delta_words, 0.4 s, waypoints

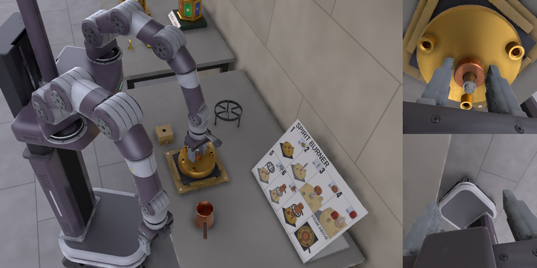R -86 1084 532, 0 100 0, -67 0 -75, 86. L 35 1139 921, 0 100 0, -73 0 -68, 45. Base. Camera 1222, 3 74 67, 100 -5 0

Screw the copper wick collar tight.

R right 0 tipaway 0 L right 0 ccw 1 close 13 B500500500
